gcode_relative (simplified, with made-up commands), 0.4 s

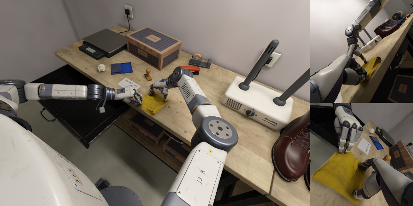R 618 112 915, 0 1 -100, 2 100 1, 72, tips 14 4 124, 24 91 125, 6 91 125, -10 40 66, -21 39 60. L 514 159 925, 46 -41 -79, -59 52 -62, 0, tips 15 -40 125, 24 -49 125, 6 -49 126, -10 -43 56, -22 -41 51. Base. Camera 166 -186 1510, 52 37 -77, 61 -79 3

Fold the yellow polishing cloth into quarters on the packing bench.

T1 G91 G1 X0.0 Y0.0 Z0.0 A0.0 B0.0 C0.0 S73.8
T1 M100 (thumb) 2.2 -1.1 0.1
T1 M100 (middle) 0.1 0.2 0.9
T2 G91 G1 X-0.1 Y0.3 Z-4.4
